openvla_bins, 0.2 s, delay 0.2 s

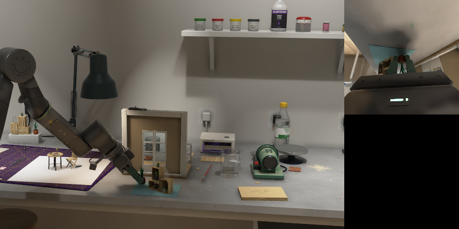R -115 225 1776, 62 72 29, -21 -21 96, 21. Base. Camera 624, 1 -98 -21

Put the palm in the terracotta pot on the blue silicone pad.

130 129 128 128 128 128 45 128 128 128
